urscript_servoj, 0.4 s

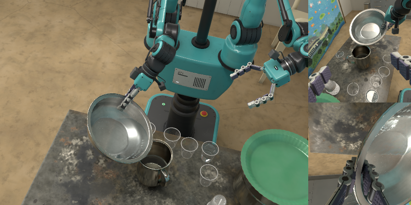R joints -8 11 130 -31 70 98, 548 -228 252, 40 -44 -80, 92 19 35, 11. L joints 25 0 113 61 85 95, 510 159 421, 45 -75 -49, -85 -53 3, 116. Torso joints 125. Camera 1423 -15 1312, -66 -7 -75, -22 97 10
servoj([-0.1467, 0.1893, 2.2668, -0.5490, 1.2284, 1.7089]) # right
rq_move(231) # right
servoj([0.4426, -0.0002, 1.9739, 1.0617, 1.4835, 1.6535]) # left
rq_move(0) # left
set_torso([0.125])

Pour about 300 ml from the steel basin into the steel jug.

servoj([-0.1746, 0.1871, 2.2858, -0.5912, 1.2229, 1.7493]) # right
rq_move(255) # right
servoj([0.4435, -0.0014, 1.9740, 1.0623, 1.4843, 1.6527]) # left
